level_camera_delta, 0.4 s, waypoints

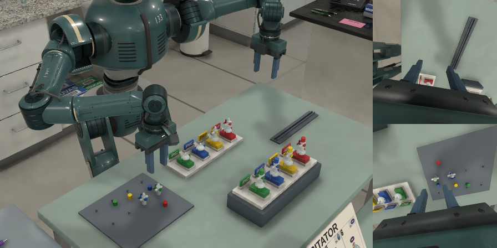R -68 838 1072, 1 100 0, -68 1 -73, 39. L 277 759 1488, -1 100 -1, 73 0 -68, 60. Base. Camera 946, 1 55 84, 100 -1 0

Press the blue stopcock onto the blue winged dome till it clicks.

R466531454500500501500 L499500500501500500500 B499500500
